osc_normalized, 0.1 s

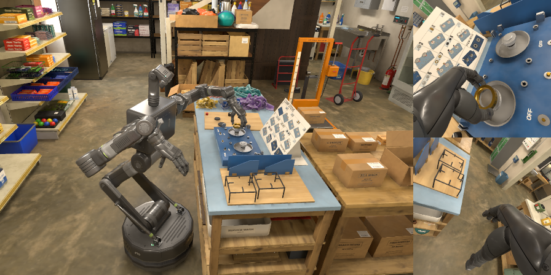R 391 -401 243, 0 0 -100, 99 17 0, 96, tips 15 -12 123, 21 106 124, 4 106 125, -13 107 122, -28 104 102. L 424 361 120, 0 0 -100, -97 24 0, 51, tips 15 -14 125, 24 -80 126, 6 -81 125, -10 -43 56, -22 -41 51. Base. Camera 919 -1264 962, -35 80 -49, 91 42 3

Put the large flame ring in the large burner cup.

[0.000, 0.000, 0.000, 0.000, 0.000, 0.000, -1.00, 0.000, 0.000, 0.000, 0.000, 0.000, 0.000, 0.000, 0.000, 0.000, 0.000, 0.000, 0.000, 0.000, 0.000, 0.000, 0.000, 0.000, -0.015, 0.000, 0.000, 0.000, 0.25, 0.000, 0.000, 0.000, 0.000, 0.000, 0.000, 0.000, 0.000, 0.000, 0.000, 0.000, 0.000, 0.000, 0.000, 0.000, 0.000, 0.000, 0.000]
